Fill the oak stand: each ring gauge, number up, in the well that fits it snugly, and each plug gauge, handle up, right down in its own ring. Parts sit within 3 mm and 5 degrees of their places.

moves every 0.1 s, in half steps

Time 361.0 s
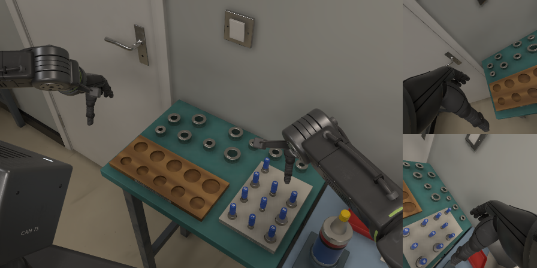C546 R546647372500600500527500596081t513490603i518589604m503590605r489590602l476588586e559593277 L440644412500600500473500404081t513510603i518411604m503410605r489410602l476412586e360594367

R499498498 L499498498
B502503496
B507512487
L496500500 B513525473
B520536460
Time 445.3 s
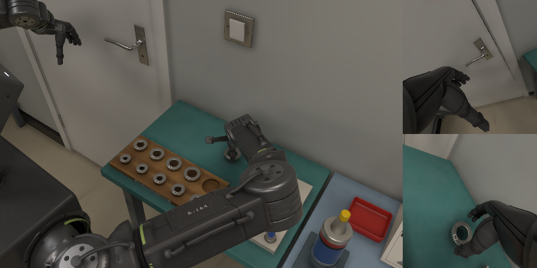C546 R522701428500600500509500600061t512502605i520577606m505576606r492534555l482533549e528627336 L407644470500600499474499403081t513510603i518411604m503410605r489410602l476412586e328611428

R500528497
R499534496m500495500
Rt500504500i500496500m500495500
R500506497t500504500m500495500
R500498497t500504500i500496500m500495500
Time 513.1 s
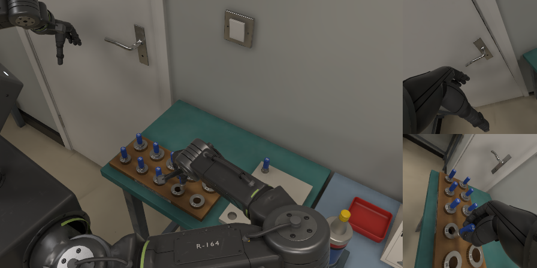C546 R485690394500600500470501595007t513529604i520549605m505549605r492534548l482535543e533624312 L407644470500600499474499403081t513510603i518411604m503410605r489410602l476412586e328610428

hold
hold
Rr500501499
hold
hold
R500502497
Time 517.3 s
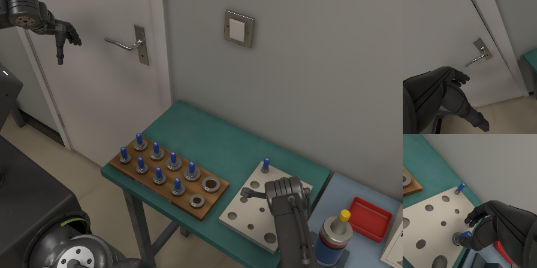C546 R548690372499600500544500590027t513520604i520559605m506559605r492534556l482532550e528631278 L407644470500600499474499403081t513510603i518411604m503410605r489410602l476412586e328610428

hold
hold
hold
hold
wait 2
R499526499t500504500i500495500m500496500
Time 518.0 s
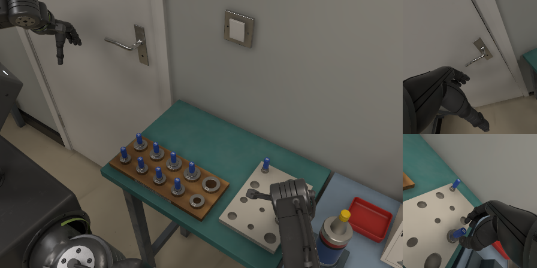C546 R550690371500600500546500589027t513520604i520559605m506559605r492534556l482532550e528632277 L407644470500600499474499403081t513510603i518411604m503410605r489410602l476412586e328610428

R497550500
R496550499t500504500i500495500m500495500
R499528499t500504500i500494500m500495500
R499508499500502500500i500495500m500495500
Rt500503500i500494500m500495500
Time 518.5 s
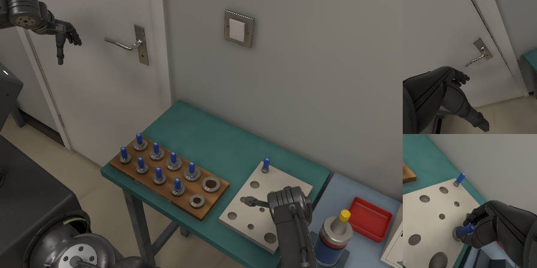C546 R550697371500600500546500589013t513525604i520551606m506552605r492534556l482532550e529633279 L407644470500600499474499403081t513510603i518411604m503410605r489410602l476412586e328610428

Rt500503500i500494500m500495500
Rt500504500i499499499m500495500
Rt500503499i499498499m499499499
Rt501508498i498496498m499498498r500500498l500501499
Rt501511496i499493498m499496497l501500498
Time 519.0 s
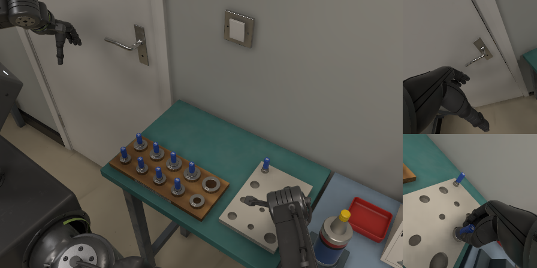C546 R550697371500600500547500588010t513526604i520549605m505549605r492534555l482532550e529633279 L407644470500600499474499403081t513510603i518411604m503410605r489410602l476412586e328610428

R499494499r500500497
R499476499i499493498m500495498l501500498
R494454500r500500498l501500498
R472444514t501510497r500500498
R445446533r500500498l500500498e507478524
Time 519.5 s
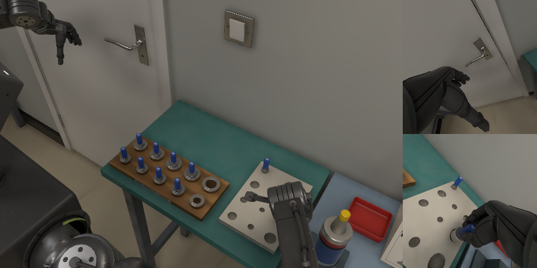C546 R549692372500600500547500588007t513528604i520547606m505548605r492534552l483533546e529632278 L407644470500600499474499403081t513510603i518411604m503410605r489410602l476412586e328610428

R412464554t501512497m500495498r500500498l500500498
R391480566t501512496i498493497r500500498
R380494572r500500498l500501498
R376502574m500494497r500501498e521482600
R376506574e517482616
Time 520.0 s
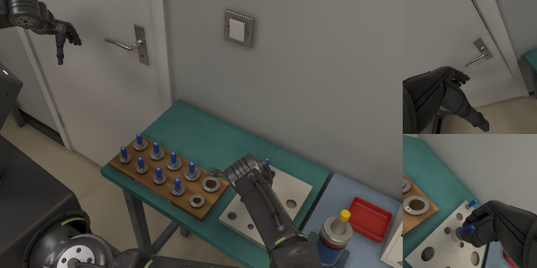C546 R528688385500600500547500588007t513528604i520547605m505549605r492534549l482534544e532628292 L407644470500600499474499403081t513510603i518411604m503410605r489410602l476412586e328610428

R377506572e511484622
R391506564e504490615
R411504552e497494599
R443502531r500501499l500501500
R472500514
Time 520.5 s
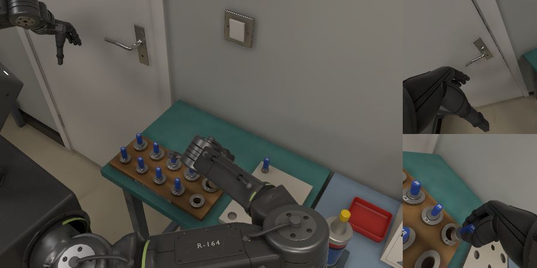C546 R507690398500600500547500588007t513528604i520547605m505548605r492535548l482534543e533625314 L407644470500600499474499403081t513510603i518411604m503410605r489410602l476412586e328611428

hold
hold
hold
hold
R500502497501498501500
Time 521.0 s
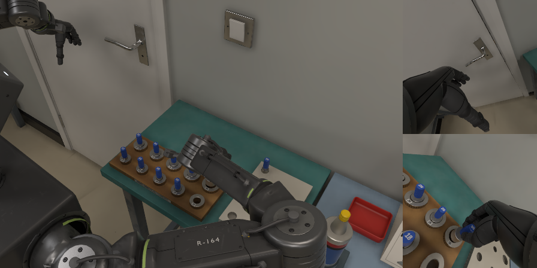C546 R506690399500600500547500588007t513528604i520547605m505548605r492536547l482535543e533625315 L407644470500600499474499403081t513510603i518411604m503410605r489410602l476412586e328611428

R500506497504498501500
R500510497506498500500
R500512497
R500512497
R500514497
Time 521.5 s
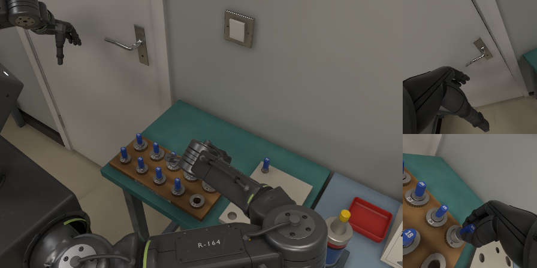C546 R506692399500600502546498589007t513528604i520547605m505548605r492536547l482535543e534627314 L407644470500600499474499403081t513510603i518411604m503410605r489410602l476412586e328611428

R499514499
R499514499
R500512497
R500512497
R500512497
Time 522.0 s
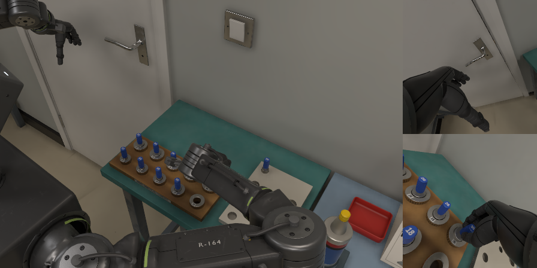C546 R506695399500600502546498589007t513528604i520547605m505548605r492536547l482535543e534629314 L407644470500600499474499403081t513510603i518411604m503410605r489410602l476412586e328611428

R499512499
R499508499
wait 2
Rt501510497i499495498m499495498
R500502497500498500500t500504499i500498499m500498499
R500502497500496500500t500499500i500501500m500501500
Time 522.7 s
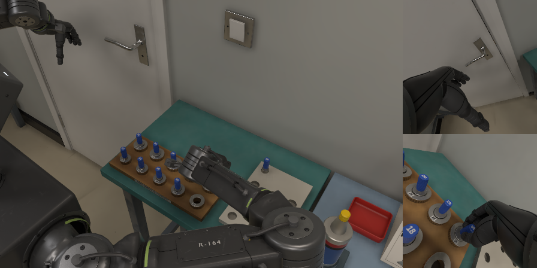C546 R506697399500600502546498589008t513528604i520547605m505548605r492536547l482535543e534630315 L407644470500600499474499403081t513510603i518411604m503410605r489410602l476412586e328611428

R501496499500492500500t500499500
R501474499500484500500t500498500i499502500m500502500
R503448500500474500500t500498500i500502500m500502500
R518434504500466500500t500496500i500505500m500505500e497458472
R538440510500462500500t500492500i500510500m500508500r500499504l500499503
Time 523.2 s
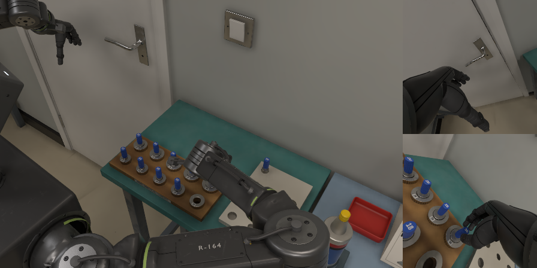C546 R506692399500600502536498593014t512524604i520550605m505551605r492536547l482535543e534627311 L407644470500600499474499403081t513510603i518411604m503410605r489410602l476412586e328611428

R568462520499458499500t500494500i500508500r500499503
R591482528499454499500t500498500r500498504l501498503
R606500535500452500500r500499504l500499503
R612508535500452500500m500501500l500500503
R612514535501452499500r500501503
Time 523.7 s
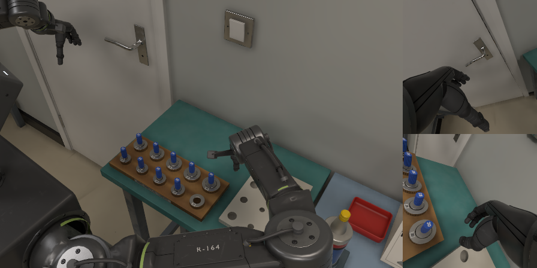C546 R524687405499600500501500600027t512519604i520559605m505558605r492533553l482533548e533624310 L407644470500600499474499403081t513510603i518411604m503410605r489410602l476412586e328610428

R607514534501452499500r500500502
R598516530501456499500l500500501
R582514525501460499500
R552510516501474499500
hold
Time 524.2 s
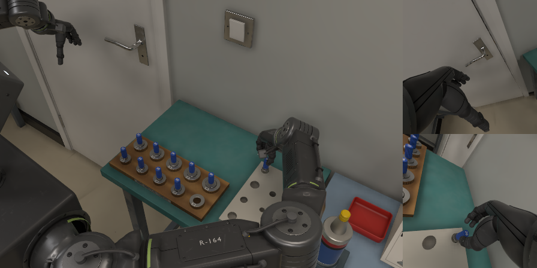C546 R544690411499600500472500596027t512520604i520559605m505559605r492534555l482533550e533633320 L407644470500600499474499403081t513510603i518411604m503410605r489410602l476412586e328610428

R506500500
hold
hold
hold
R499528499t500504500i500495500m500496500
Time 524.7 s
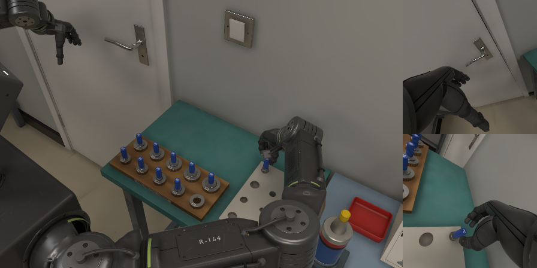C546 R545690412500600500470500595027t512520604i520559605m505559605r492533555l482533550e533633320 L407644470500600499474499403081t513510603i518411604m503410605r489410602l476412586e328610428

R499550499
R499550499t500504500i500495500
R500528497t500504500i500495500m500496500
Ri500495500
Rt500503501i500494500m500496501
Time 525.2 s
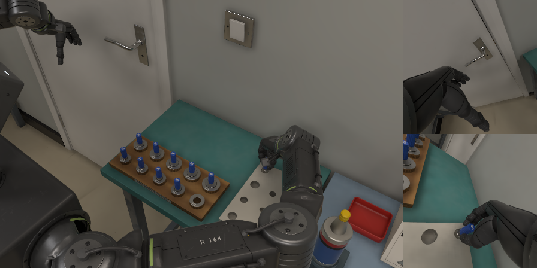C546 R545697412500600500470500595015t513525604i520552605m505554605r492533555l482533550e533637321 L407644470500600499474499403081t513510603i518411604m503410605r489410602l476412586e328610428

Rt500503501i500494500m500496501
Rt500504500i499494500m500495500
Rt500502500i499499500m500494500
Rt500506498i499497499m500498499
Rt501512497i499495498m500497498r500500499l501500499
